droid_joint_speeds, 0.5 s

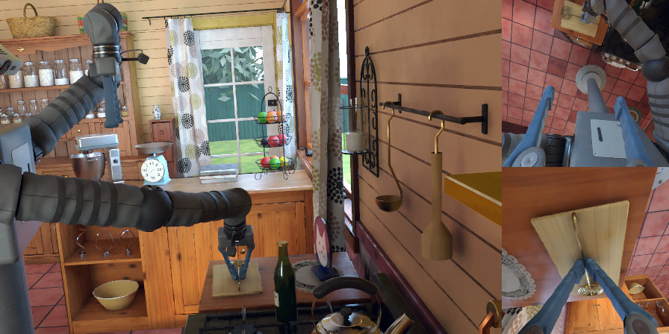R joints 73 -12 -90 37 -114 74 -53, 617 178 803, 5 31 -95, -99 17 0, 3. L joints 126 38 -73 114 -101 141 -150, 312 136 1288, 0 0 -100, -6 -100 0, 124. Camera 366 -1252 1382, 21 96 -18, 97 -22 -7

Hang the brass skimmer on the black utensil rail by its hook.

[0.11, 0.08, -0.01, 0.19, 0.00, 0.09, 0.07, 1.00, 0.00, 0.00, 0.00, 0.00, 0.00, 0.00, 0.00, 0.00]
